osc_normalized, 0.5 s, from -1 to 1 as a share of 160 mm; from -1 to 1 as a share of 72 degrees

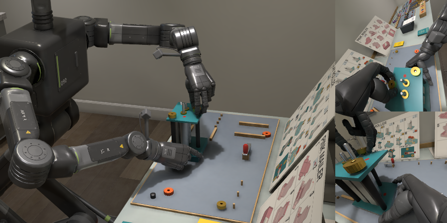R 490 -47 26, -1 76 -64, 100 1 0, 66, tips 16 -8 124, 16 102 125, 6 45 63, -10 43 56, -22 42 51. L 522 6 168, 0 1 -100, -64 77 1, 18, tips 16 -31 124, 23 -64 125, 6 -64 124, -10 -40 61, -20 -39 55. Base. Camera 896 -1253 821, -31 84 -45, 94 32 -6

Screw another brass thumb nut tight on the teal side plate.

[0.000, 0.000, 0.000, 0.000, 0.000, 0.000, -0.07, 0.000, 0.000, 0.000, 0.000, 0.000, 0.000, 0.000, 0.000, 0.000, 0.000, 0.000, 0.000, 0.000, 0.000, 0.000, 0.009, -0.006, 0.003, -0.001, 0.002, -0.711, 0.94, -0.002, 0.021, 0.011, 0.003, -0.015, 0.008, 0.000, -0.007, 0.008, 0.001, -0.002, -0.017, -0.003, 0.000, -0.012, 0.000, 0.000, 0.000]
